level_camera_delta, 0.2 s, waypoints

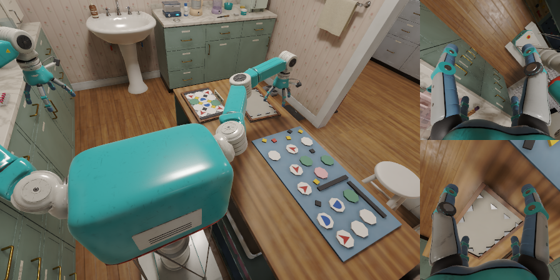R 415 637 929, 7 100 -3, -97 6 -23, 126, tips 0 -73 123, 72 0 123, 0 72 123, -72 0 123. L -586 494 642, 0 100 0, 91 0 41, 126, tips 0 73 123, 73 0 123, 0 -73 123, -73 0 123. Base. Camera 768, 4 74 68, 100 -6 0

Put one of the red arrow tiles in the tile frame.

R494499499502502508500t500500500i500500500m500500500 L500500500500500500500 B500500500
